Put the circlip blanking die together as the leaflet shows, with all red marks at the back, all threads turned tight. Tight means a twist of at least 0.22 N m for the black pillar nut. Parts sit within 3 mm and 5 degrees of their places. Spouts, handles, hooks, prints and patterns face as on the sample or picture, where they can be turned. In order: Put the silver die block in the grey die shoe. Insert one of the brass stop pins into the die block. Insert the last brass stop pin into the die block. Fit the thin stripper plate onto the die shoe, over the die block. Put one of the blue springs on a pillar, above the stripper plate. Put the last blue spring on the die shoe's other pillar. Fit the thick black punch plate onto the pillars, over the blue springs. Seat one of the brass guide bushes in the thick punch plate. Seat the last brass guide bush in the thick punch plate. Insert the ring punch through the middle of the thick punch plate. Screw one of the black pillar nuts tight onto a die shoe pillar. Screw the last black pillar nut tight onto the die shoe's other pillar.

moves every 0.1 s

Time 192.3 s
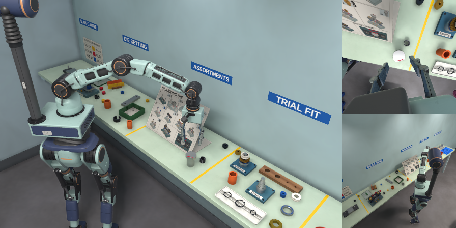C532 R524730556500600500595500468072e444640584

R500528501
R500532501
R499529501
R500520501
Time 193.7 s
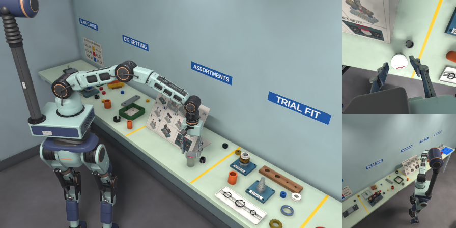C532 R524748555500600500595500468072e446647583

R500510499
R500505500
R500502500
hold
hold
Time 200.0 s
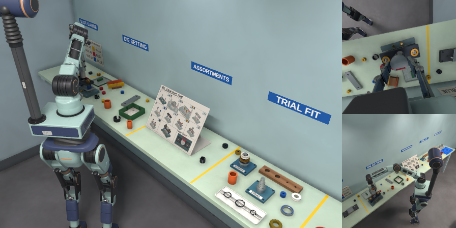C532 R336721763500600499426500567056e366634682

hold
hold
hold
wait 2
R498504500
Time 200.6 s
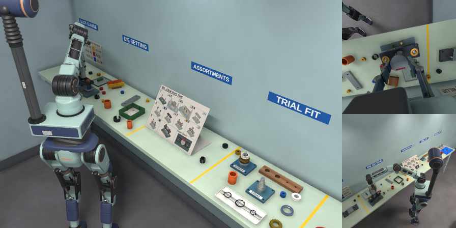C532 R336721763500600500426500567056e366633682

R497511501
R497515501
R499515500
R500514500
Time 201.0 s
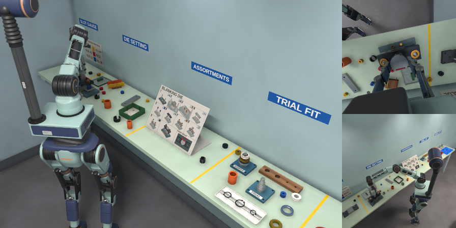C532 R335727763500600500426500567056e365636683

R500515500
R500519500
R500523499
R500519499
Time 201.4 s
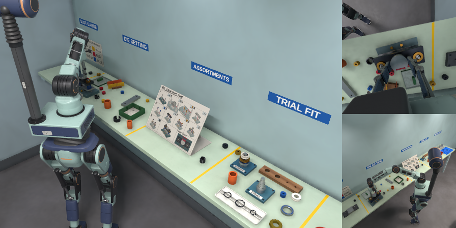C532 R335736763500600500426500567056e365639685

R500510500
R500504500
hold
hold
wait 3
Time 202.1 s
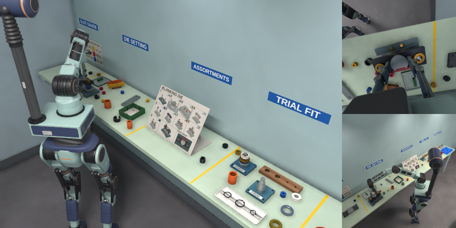C532 R335739763500600500426500567056e365641685

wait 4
R500498500
hold
hold
hold
R500500500500500500510
hold
hold
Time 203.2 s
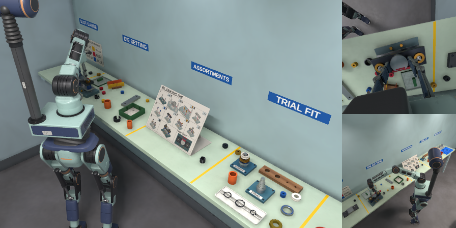C532 R335739763500600500426500567060e365641685

hold
R500497499
R500492499
R500486500
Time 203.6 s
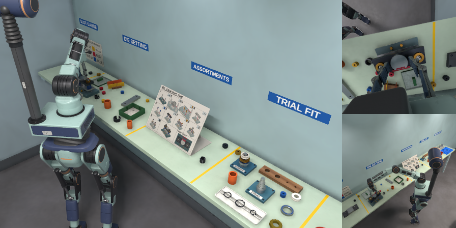C532 R335737763500600500426500567066e365640685

R500481500
R500480500
R500483500
R500490499
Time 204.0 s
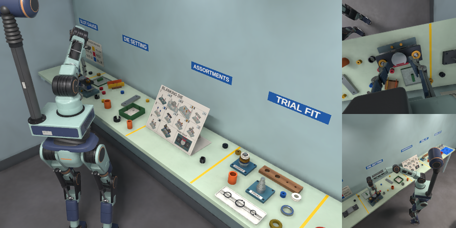C532 R335729763500600500426500567066e365637684

hold
hold
hold
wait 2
B498498500
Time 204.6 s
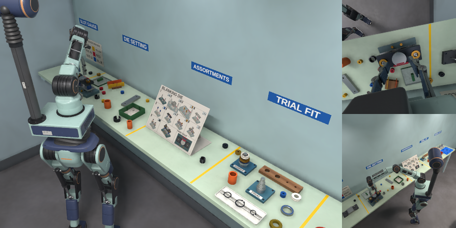C532 R335728763500600500426500567066e365636683

B495494500
B490488500
B486483500
B482479501
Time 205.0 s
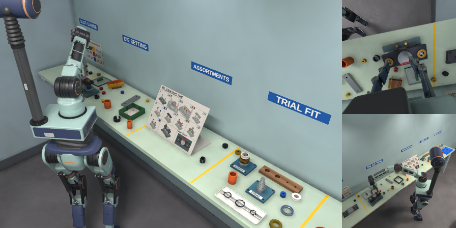C532 R339729759500600500426500567066e369637679

B479475501
B477472501
B474469500
B472466500
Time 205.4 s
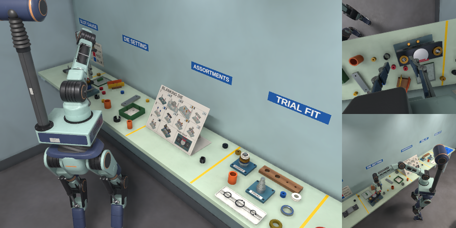C532 R351728746500600500426500567066e380637668

B470464501
B469462501
B469462501
B469463500
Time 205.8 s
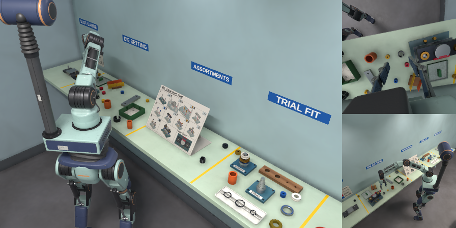C532 R365728730500600500425500567066e394637653

B470464501
B471465501
B472467501
B474469500
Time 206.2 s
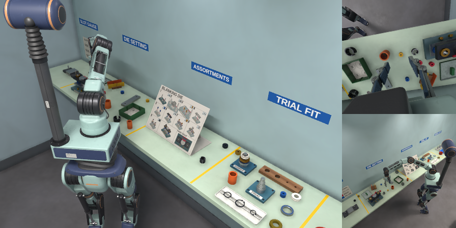C532 R377728718500600500425500566066e407636639

B477473500
B480476500
B484480501
B487484501
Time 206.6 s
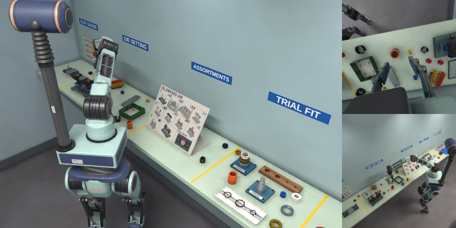C532 R387728707500600500425500566066e417636629

B491489500
B495494500
hold
hold
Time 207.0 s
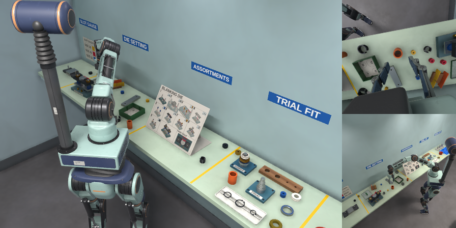C532 R389728705500600500425500566066e420636626

hold
hold
R508500492500503500480
R517500483500507500500
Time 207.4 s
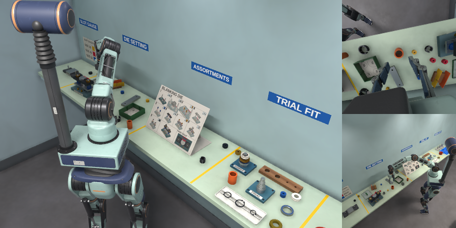C532 R391729703500600500427500569065e421635625

R530499473500511500500
R539500465500514500500
R545501460500517500500
R547501456499518500500
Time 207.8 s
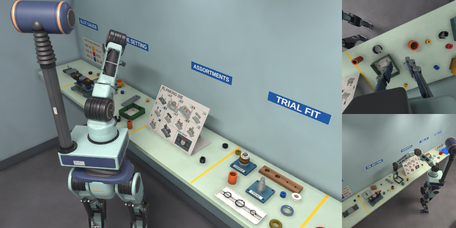C532 R408729687500600501444499583046e431620614

R548501454499518500500
R549501454499519500500
R549501454499519500500
R548501455499518500500
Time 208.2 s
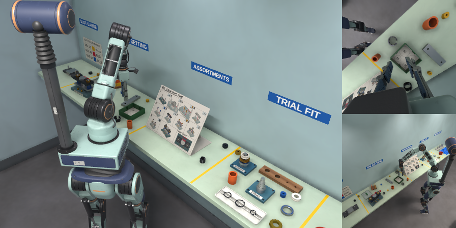C532 R426729670500600501467499594046e439607599

R549501455499518500500
R550501455499518500500
R549501455498518500500
R548501455498518500500
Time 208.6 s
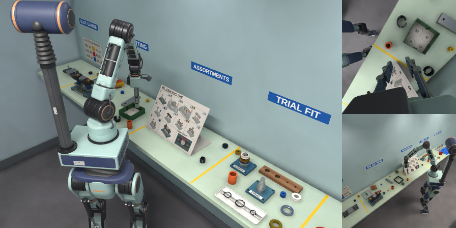C532 R447729650499600501494499600046e444600585

R550501454499519500500
R550501454499519499500
R549501455499518499500
R548501455499518500500
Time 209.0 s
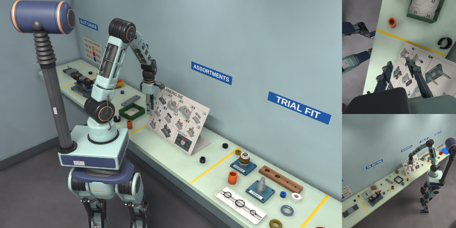C532 R468730630500600500522500598046e447596574

R550501454499519500500
R549501455499518499500
R549501454499518499500
R549500454500519500500
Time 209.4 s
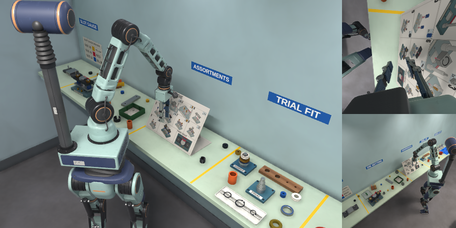C532 R489730611500600500548500588046e451595566

R550501454500519500500
R550501454499519499500
R550501454499519499500
R549501455500518500500
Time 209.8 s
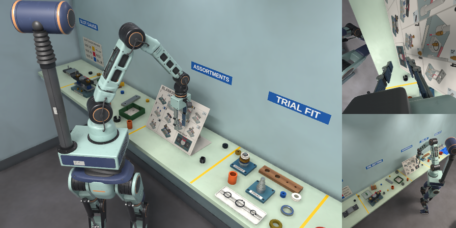C532 R513730588499600500573500568046e459597560

R551501457500519500500
R554501462499521499500
R558501473499522499500
R562501486499523499500
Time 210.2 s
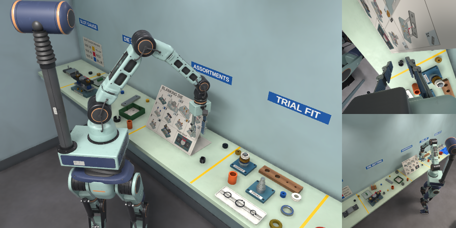C532 R537731574499600500591501542046e471604556

R563501502500524499500
R562501518500523499500
R557502531500521499500
R553506538500520499500
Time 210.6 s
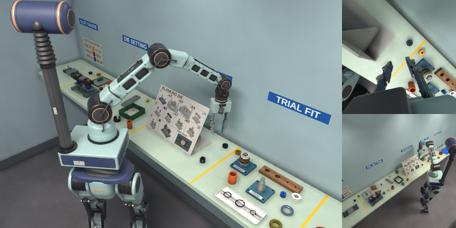C532 R563731582499600500600501509046e486619563

R544521537500516499500
R535538531500513499500
R520549519500508499500
R508550508
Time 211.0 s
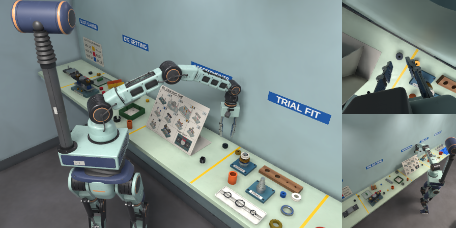C532 R576748592498600499600502493046e498643571

R501539503
R500525502
R500513501
R500506500
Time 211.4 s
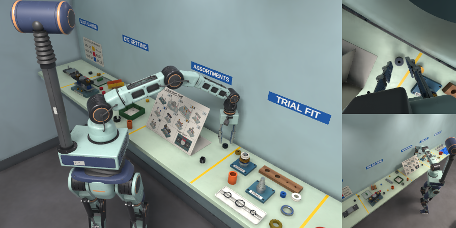C532 R576758593499600499600501493046e500650572

hold
hold
hold
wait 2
R499505499
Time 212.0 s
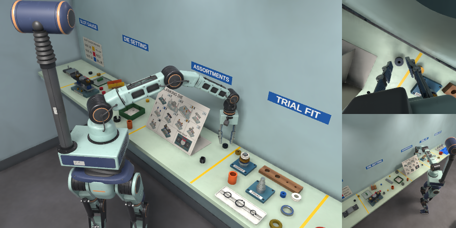C532 R576758593500600500600500493046e500650572

R499511497
R499512497
R500510499
hold
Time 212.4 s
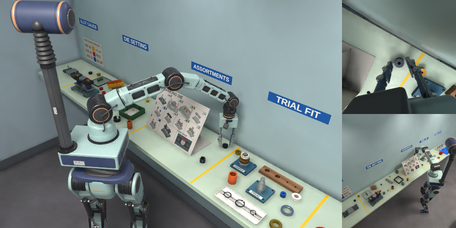C532 R576763592500600499600500493046e501652572

R500503500
hold
hold
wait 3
R500500500500501500460
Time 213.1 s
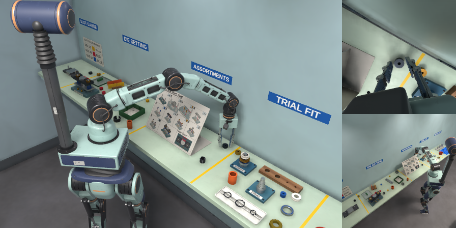C532 R576763592500600499600500493046e501652572

R500500500500501500460
R500500500500500500460
R500500500500500500460
hold
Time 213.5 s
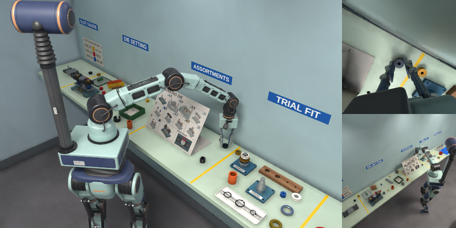C532 R576763592500600500600500493031e501652572

hold
hold
hold
R500495500
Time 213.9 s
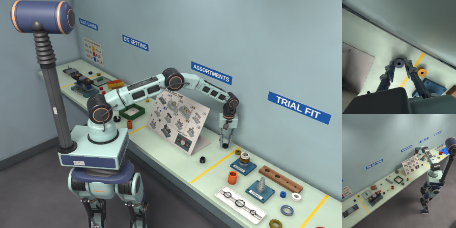C532 R576763592500600500600500493031e501652572

R500485500
R500471500
R500458500
R500448500
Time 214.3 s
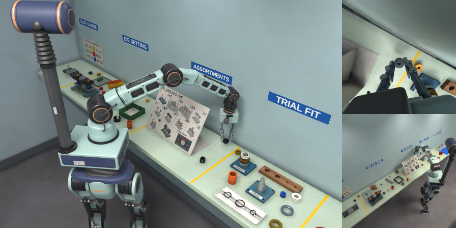C532 R576752592500600500600500493031e499645571

R500441500
R492441497500495500500
R478446492500486500500
R463461486500477501500
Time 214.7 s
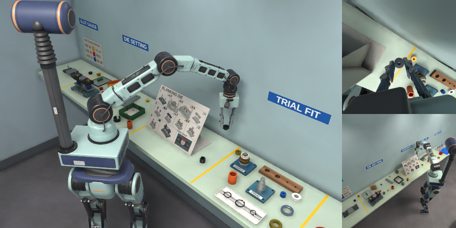C532 R572727590501600500600499502031e491628568

R452481482500470501500
R446496480500466501500
R443500479499465501500
R442500480499465501500
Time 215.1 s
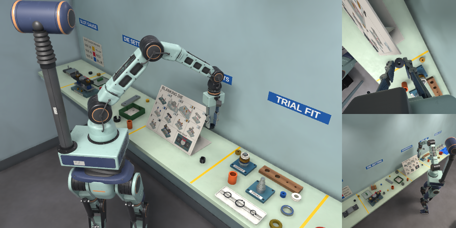C532 R549723582501600500588500548031e476608559

R444500483500465501500
R446500488500465501500
R446500495499465501500
R448500503499465501500
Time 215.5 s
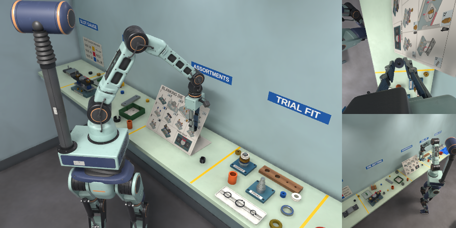C532 R525723577501600500552500586031e461597553

R451500510500465501500
R453500517500465501500
R454499525500465501500
R454499533500465500500
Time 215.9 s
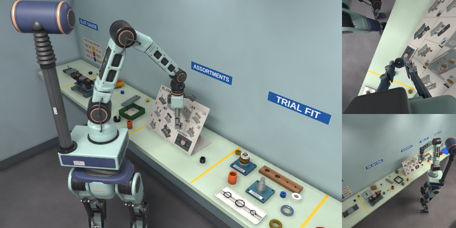C532 R507723582500600500508500600031e449592552

R456500539500465500500
R458500542500465501500
R458500544500465501500
R459500542500468501500
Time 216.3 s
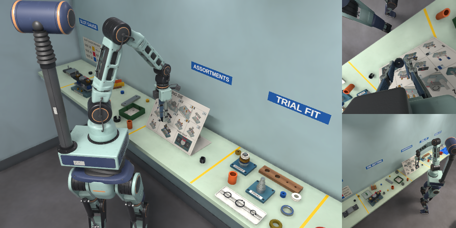C532 R488722599500600499456501590031e444590556

R463500538501470501500
R470500531501476501500
R480500522501483501500
R489499513501490501500
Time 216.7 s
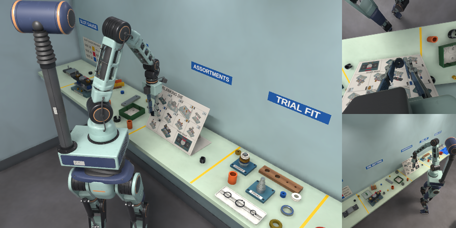C532 R473723615500600499422500563031e444591560

R495499505
R499500501
hold
hold
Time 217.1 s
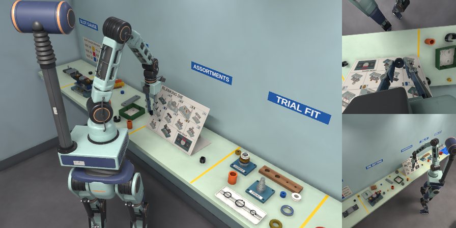C532 R471723616499600500420499560031e444591560

hold
hold
B501501500
B503504500
B505506500
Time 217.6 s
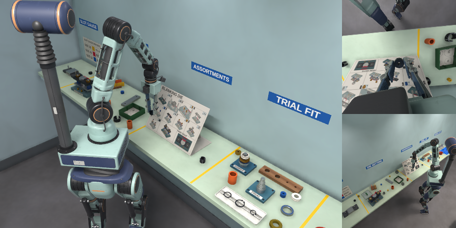C532 R471723617499600500420499561031e443591560

B508509500
B510511500
B511514500
B513516500
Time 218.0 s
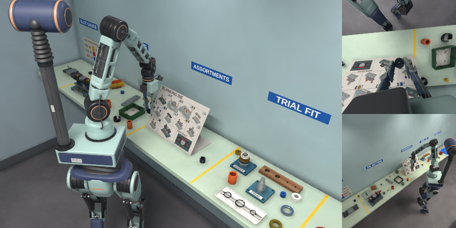C532 R467723621499600500420499561031e439591565

B515518500
B517520500
B519523501
B521525501
